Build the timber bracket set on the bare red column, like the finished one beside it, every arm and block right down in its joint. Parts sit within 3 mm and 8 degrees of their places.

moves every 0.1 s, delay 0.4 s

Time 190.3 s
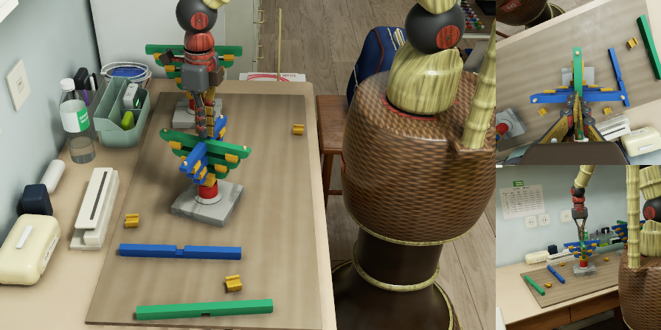C537 R476677517501600500465501406000e549533534

R503486495500503500540
R505476487500506500540
R508480474500511501540
R511494464500515500540
R511507459500517500538
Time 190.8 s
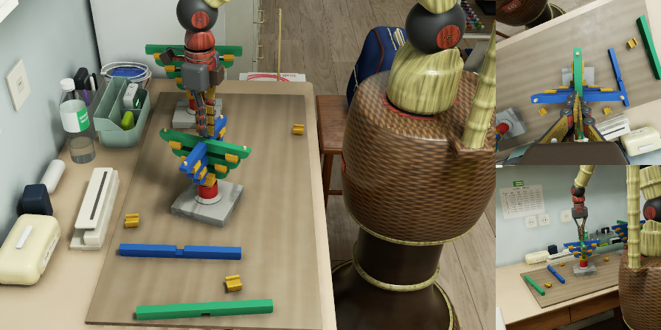C537 R476677517501600500465501406000e549533534

R510514459500517500500
R511519459499517500500
R512520459499518500500
R513523460499518500500
R512526460499517500500
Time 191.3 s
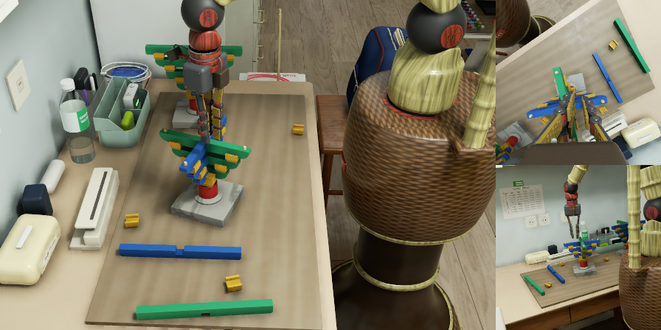C537 R480671503501600501446501416019e553531528

R511528460499517500500
R511530460499517500500
R511531462499516501500
R511533463499516501500
R510534465498515500500
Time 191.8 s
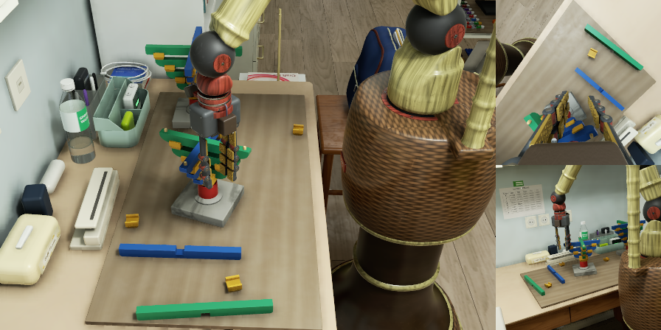C537 R486683481501600502422502437041e549538515

R509536467498514500500
R508534474499512500500
R506531480499509501500
R504524489499505501500
R503517496
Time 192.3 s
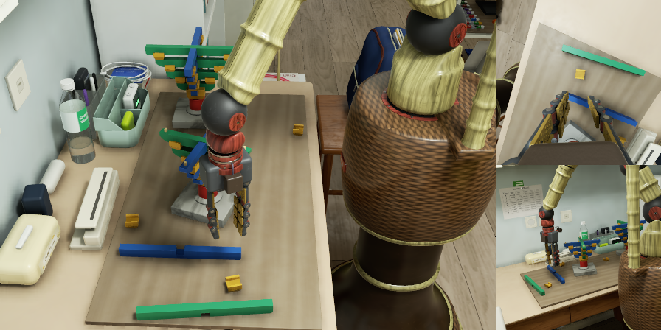C537 R491699462501600502408501461041e544550500

R501509500
R500505502499500500500
R500501501
hold
hold
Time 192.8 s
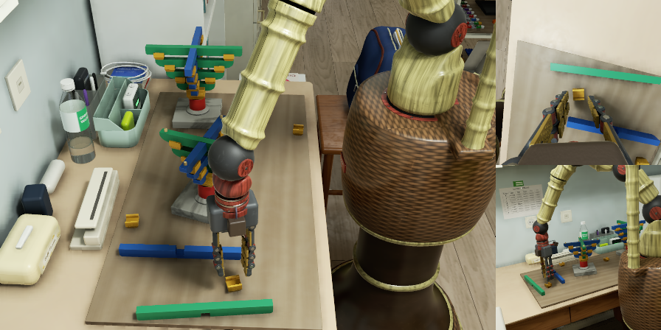C537 R494716450501600501403501476041e540561490

hold
R501505501
R501513501
R501518501
R500517501
R500512501
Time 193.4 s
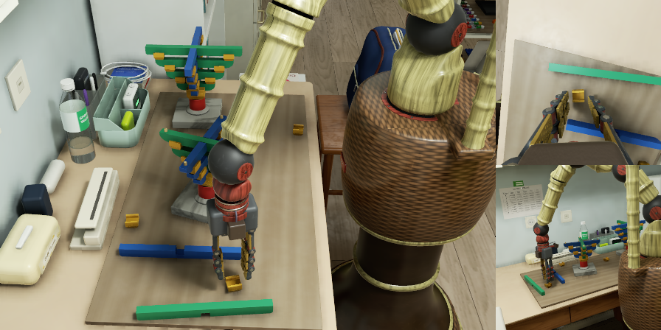C537 R494718450501600500403501476041e539562490

R502506501
R502501501
hold
hold
hold
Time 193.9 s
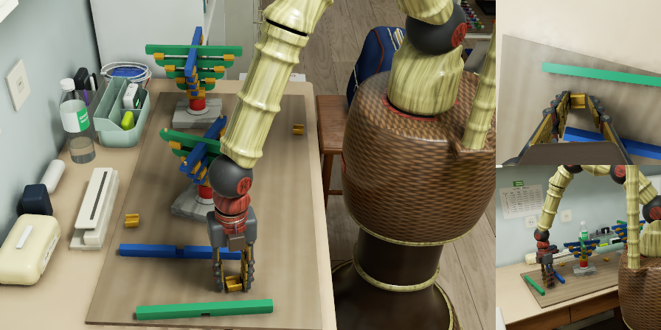C537 R493727450501600501403501476041e536568487

R500498501500500500460
hold
hold
hold
hold
hold
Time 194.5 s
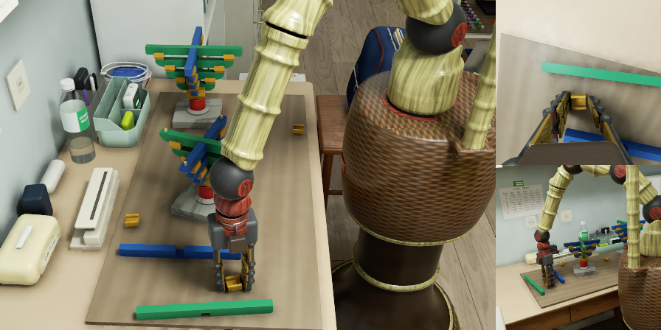C537 R494727450501600501403501476041e536569487

hold
hold
R501494501
R501487501
R501476501
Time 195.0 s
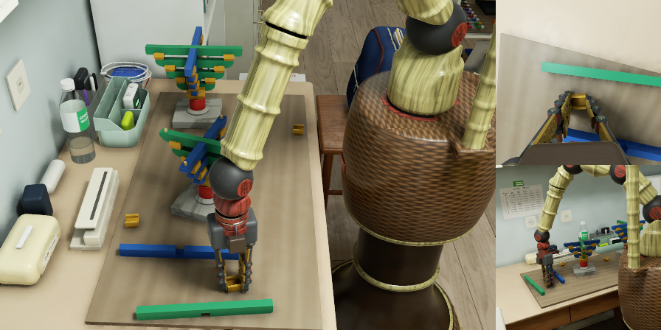C537 R494727450501600501403501476029e536569487

R501466502
R499456504500501500500
R496449509500502500500
R493446515500503500500
R490447521501505499500
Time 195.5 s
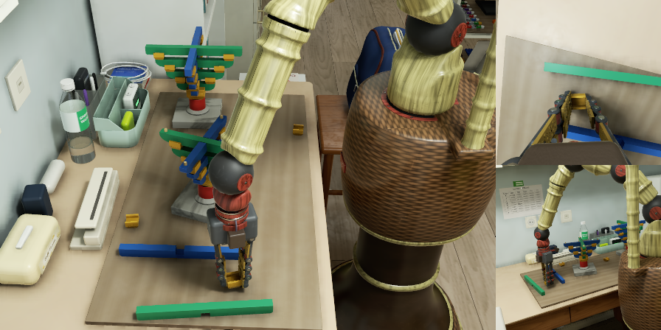C537 R494723451501600500403501476029e538565489

R487450527501506499500
R484454532500507500500
R482459536500508500500
R480462539501509500500
R479466541501510500500
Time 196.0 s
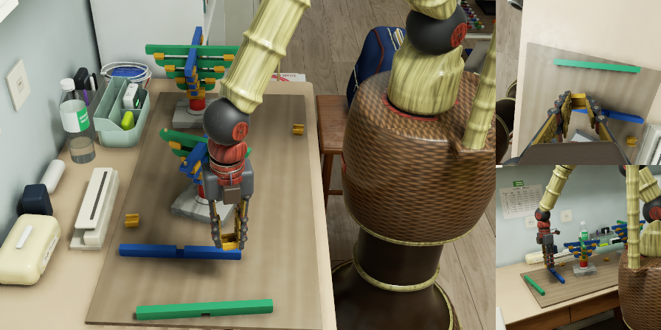C537 R491698456500600500402500481029e545549499

R478469544501510500500
R477473546501510500500
R476475547501510500500
R475479548501511500500
R475482549501511500500
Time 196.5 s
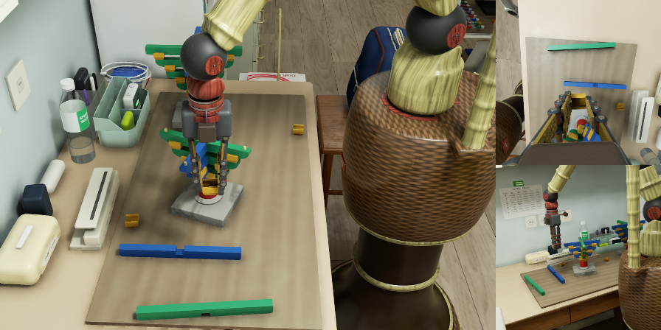C537 R481677474500600500400500496029e549538514

R475486549501511500500
R474489550501512500500
R476494548501511500500
R478499544500510500500
R482506536500508501500
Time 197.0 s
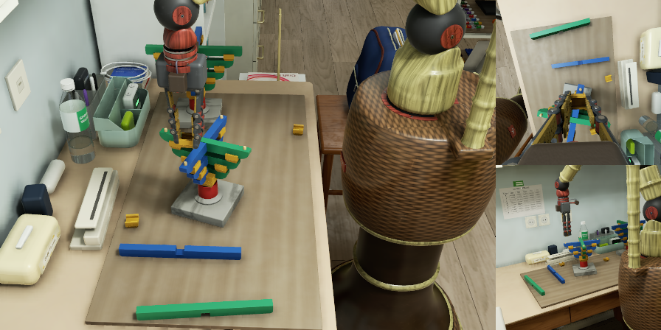C537 R468665499501600500401501515029e548534527

R487513528501506501500
R493517517501504501500
R497517507
R500514502
R502511501
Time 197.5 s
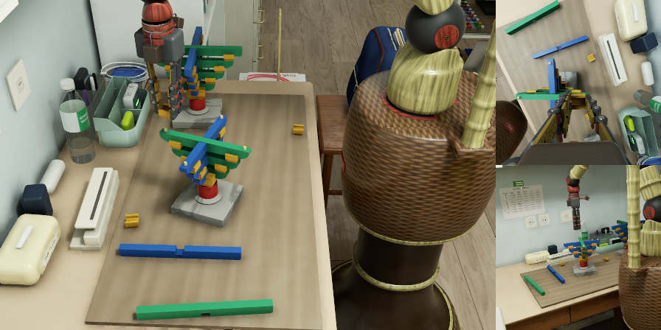C537 R455664522502600499406502534029e541537536

R502507501
R501504501
hold
hold
Re491500498
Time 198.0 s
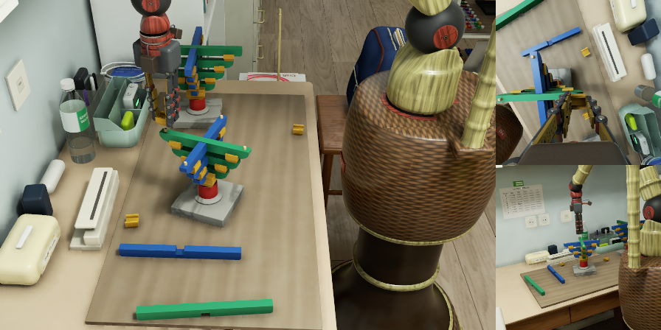C537 R453673526501600500407501537029e537541537

hold
R501499501
hold
R501500501
R501503501
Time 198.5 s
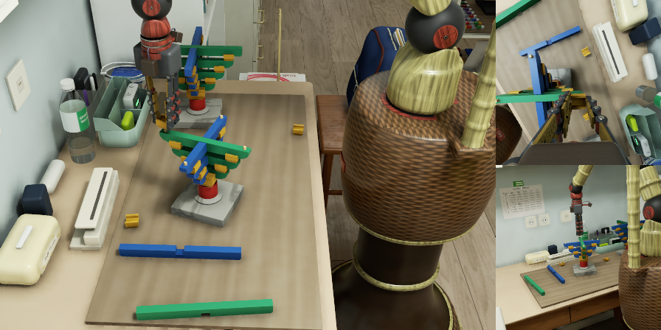C537 R453674526501600500407501537029e536541537

R501505501500500499500
R501504501
R501502501
R502501501
R502500501
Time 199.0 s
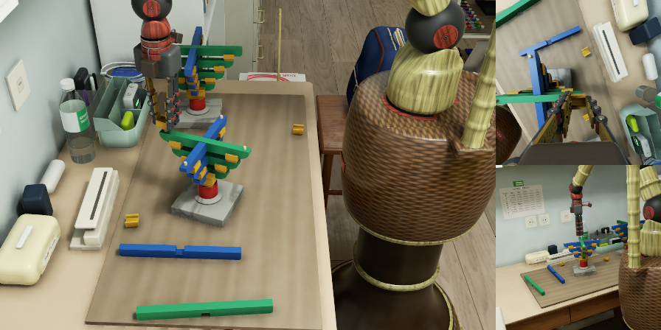C537 R453675526501600500407501537029e535541537

hold
hold
R501500501500500500512
hold
hold
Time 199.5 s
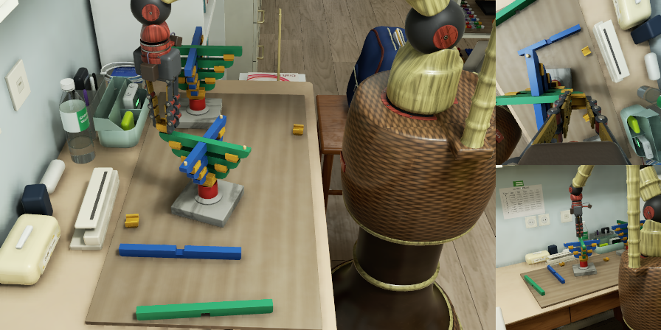C537 R453677526502600500407501537029e534542537

hold
hold
hold
R502493501
R501485501
R504478504500502500500
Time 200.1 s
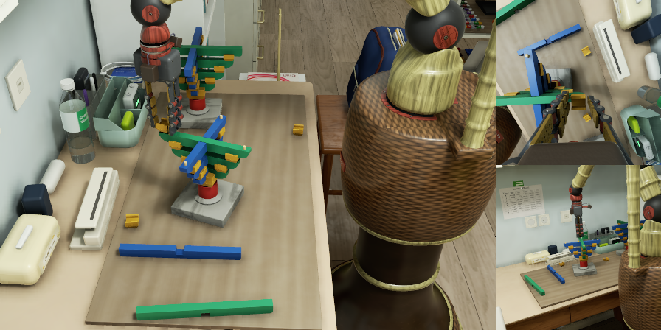C537 R452677526502600500407502537041e534543537

R511473510500505500500
R523477518500509500500
R533485527500514500500
R540495533500517500500
R541500534500518500500
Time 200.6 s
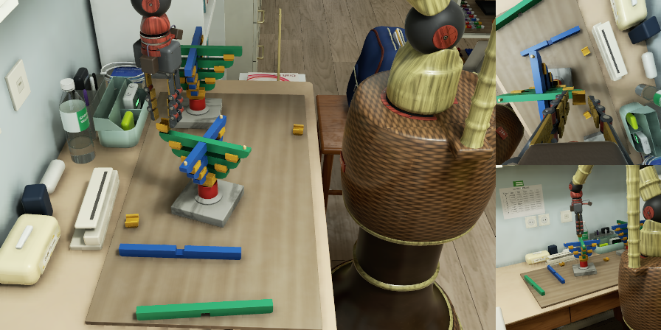C537 R453671527502600500408501539041e536540537

R541504534500519500500
R541507534500519500500
R541509534500518499500
R541510533500518499500
R541511533501518500500
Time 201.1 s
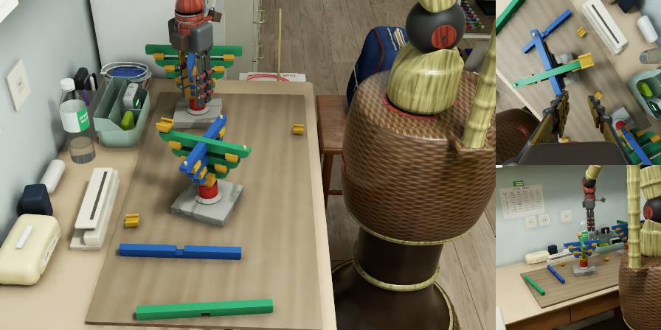C537 R472667542501600500422501562041e551531544

R541513534501518500500
R541515534501518499500
R541516533500518499500
R540518533501518500500
R540520532501518500500
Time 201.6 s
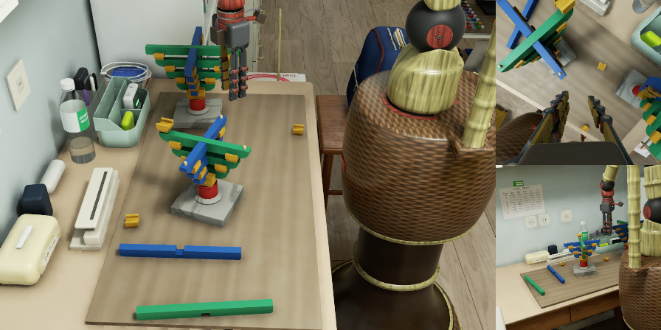C537 R493673559500600499447501585041e562526550

R539522531501517499500
R538524531501517499500
R537527530501516499500
R536530529501515500500
R533534526501514500500
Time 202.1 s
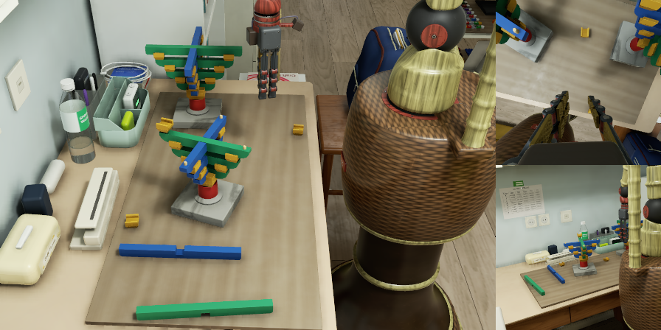C537 R514683576500600499478501598041e568526558

R530538524501513500500
R524539519501511499500
R516537513501507499500
R509531507501503500500
R504523502501501500500
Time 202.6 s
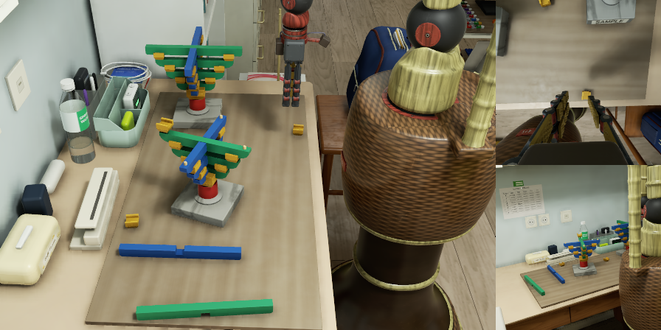C537 R532699591500600499506501600041e566532570

R501514500
R501507499
R500502500
hold
hold
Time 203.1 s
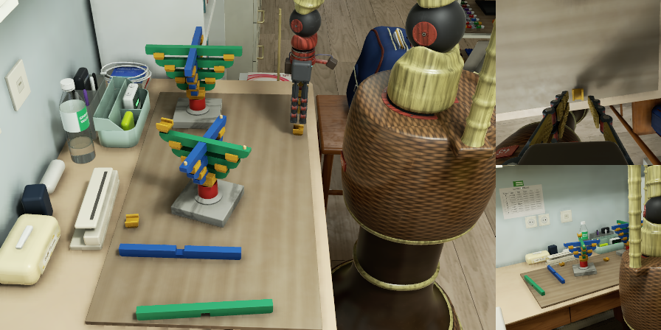C537 R538716596501600499516501599041e556544583

R501499499
hold
R501503499
R501509499
R501516498
R501519499e484518508
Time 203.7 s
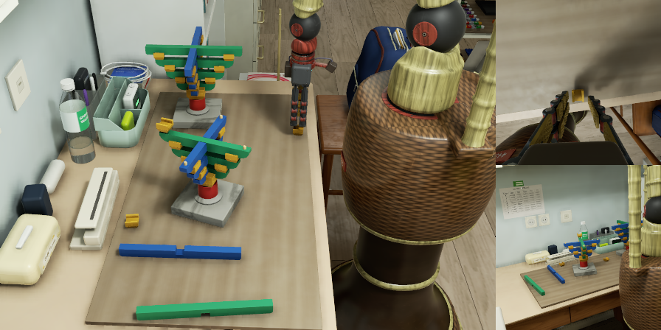C537 R538718596501600500515500599041e554546584

R501517499e487517508
R500509500
R501503499
hold
hold
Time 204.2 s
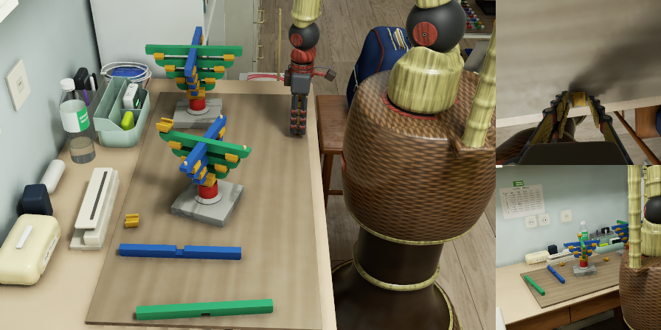C537 R538725596501600499515500599041e550552587

hold
hold
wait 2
R501498498
hold
hold
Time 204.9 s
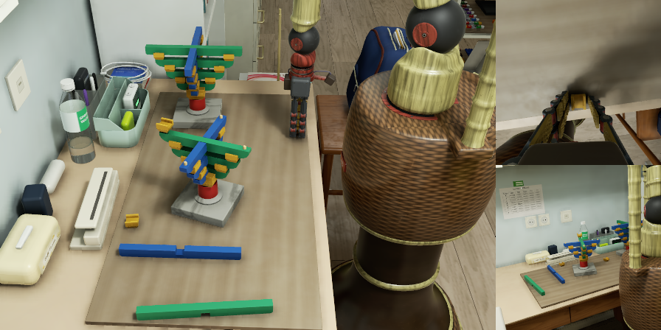C537 R538727596501600500515500599041e548554589

hold
R501498499500500500460
hold
hold
R501499500
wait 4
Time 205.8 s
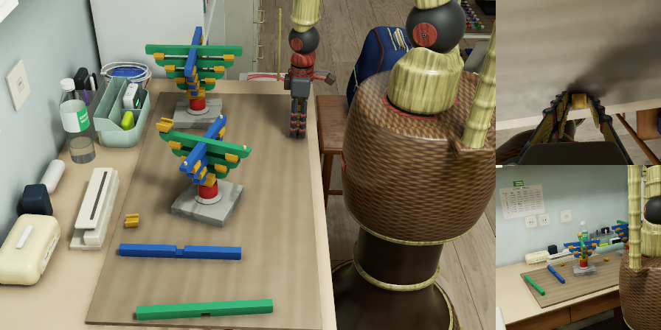C537 R538727595501600500515500599041e548554588

hold
hold
R501497499
R501490499e507494495
R500482497499501500500e512487490
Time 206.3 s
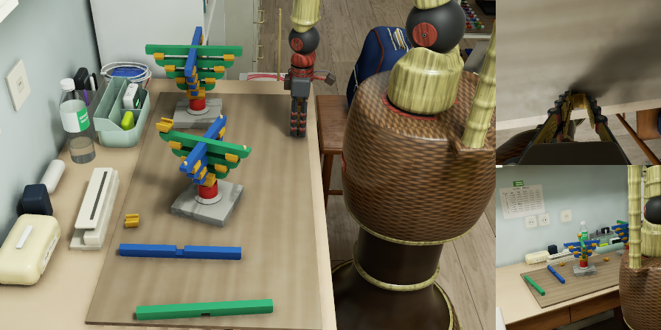C537 R538727595501600500515500599029e548554589

R497474490e513480482
R493468482500501501500
R489464473500502500500
R486463467499503500500
R483464463499503500500
R483465461499502500500
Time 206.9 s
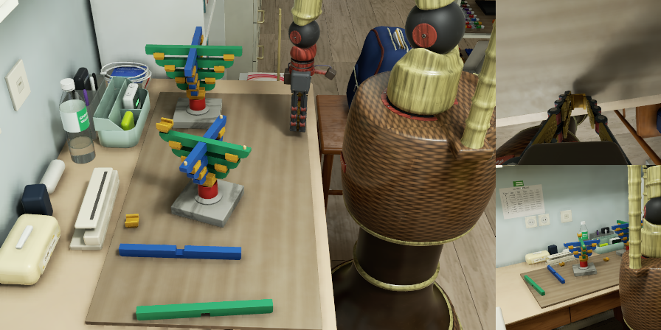C537 R538721594501600499516501599029e553549584

R483466460499502500500
R483468459499503500500
R482469459499503500500
R481469459498503500500
R481470458498503500500
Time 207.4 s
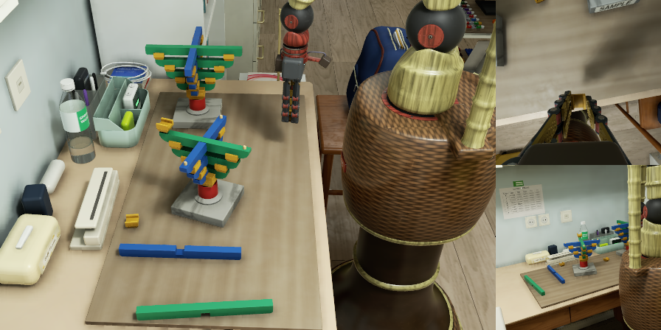C537 R531704579501600500520500598029e561534565

R481471458498503500500
R482472458499503500500
R481472457499503500500
R480473457498503500500
R480474457498503500500
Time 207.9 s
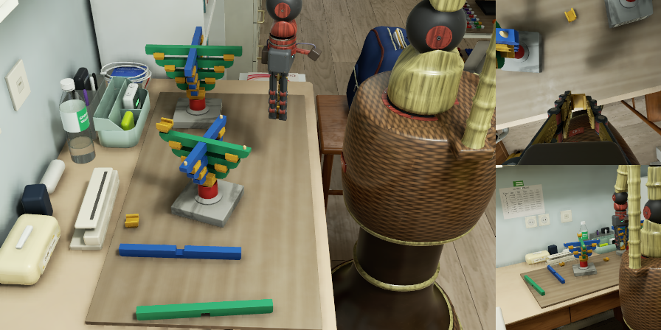C537 R520687556501600500526499597029e571526550

R480476456499503500500
R480477456499504500500
R481481458
R482486461498503500500
R486495468
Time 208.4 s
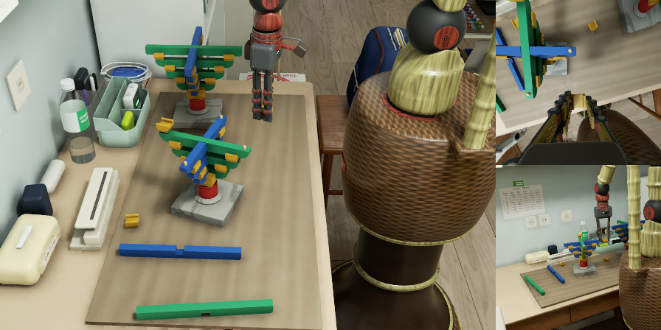C537 R511674536501600500530499595029e576523542

R489504475499502500500
R493510486
R498514496
R501513501
R502510502
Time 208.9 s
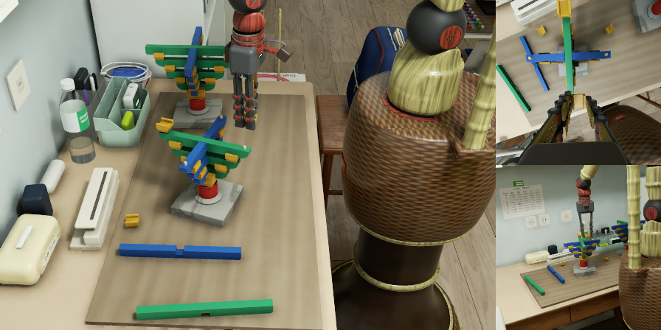C537 R501665512501600500536499593029e572523535

R501505501
R501503501
hold
hold
hold
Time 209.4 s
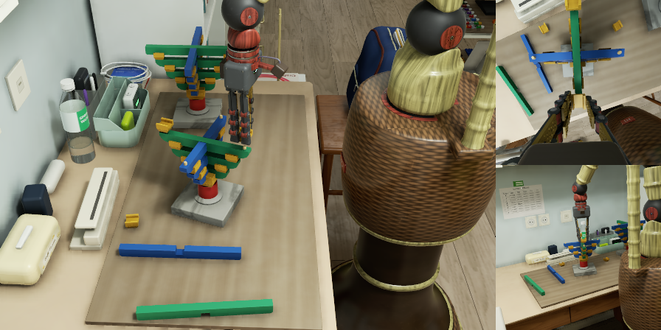C537 R499672509501600500537500593029e566526533

hold
hold
hold
R501498502
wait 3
R501502501
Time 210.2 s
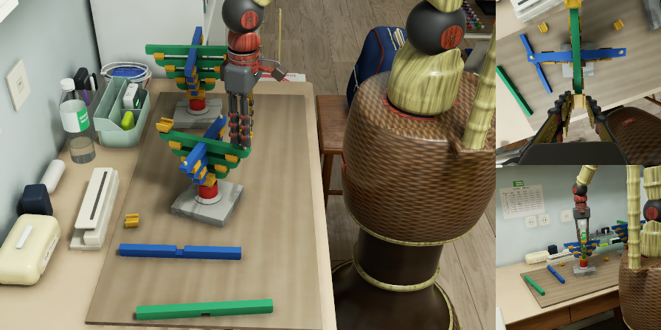C537 R499673509501600500537500593029e566527532

R502505500500499500500
R502506500
R501505501
R501503501
R501501501
hold
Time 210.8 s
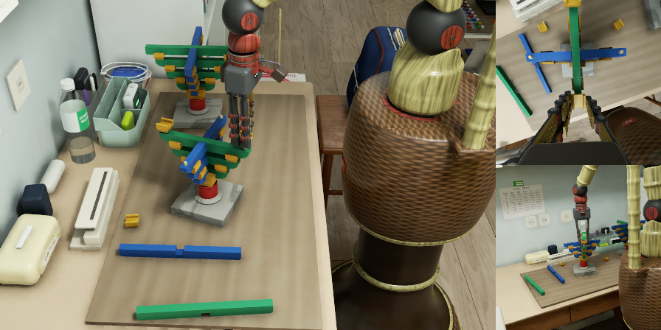C537 R499674509501600500536500593029e565527532

hold
R501499502500500500512
hold
hold
R501499501
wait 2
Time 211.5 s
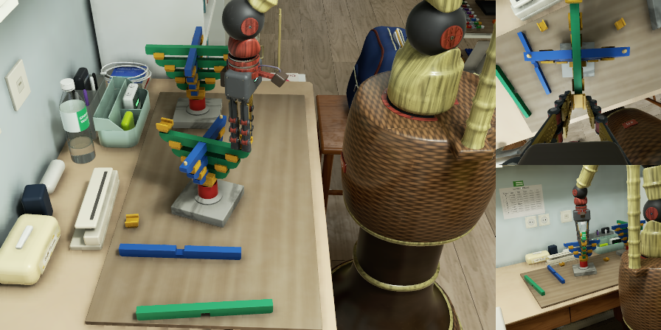C537 R499676509501600500536499593029e564528532

R501496501
R501490501
R499482501
R491477500499499500500
R480475498499496500500
